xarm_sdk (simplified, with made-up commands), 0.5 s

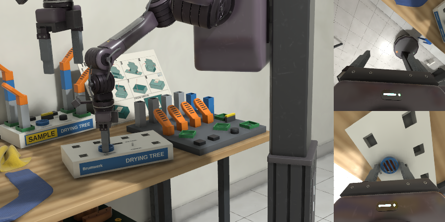R 495 -63 79, 1 0 -100, 40 -92 1, 60. L 334 388 433, 0 0 -100, 0 -100 0, 110. Base. Camera -280 1340 616, 36 -90 -26, -93 -36 -4
right.set_servo_cartesian([494.7, -62.9, 78.9, 179.7, -0.5, 23.7])
right.set_gripper_position(461)
left.set_servo_cartesian([333.7, 388.0, 433.0, 179.8, 0.0, 0.1])
left.set_gripper_position(850)
base.move(0.0, 0.0, 0.0)

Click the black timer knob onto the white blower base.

right.set_servo_cartesian([468.5, -93.7, 115.4, 179.6, -0.1, 22.6])
left.set_servo_cartesian([335.3, 388.2, 432.3, 179.8, 0.1, 0.1])
base.move(0.1, 0.1, 0.0)
